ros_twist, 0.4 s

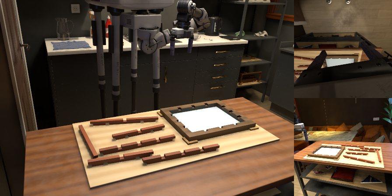R 553 -9 249, 0 0 -100, 0 100 0, 110. Base. Camera 1504 -906 544, -74 54 -40, 57 82 3

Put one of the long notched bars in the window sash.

twist: {linear: {x: 0.000, y: 0.000, z: 0.000}, angular: {x: 0.00, y: 0.00, z: 0.00}}
gripper: {position: 0.110}
cmd_vel: {linear: {x: 0.235, y: 0.021}, angular: {z: -0.003}}
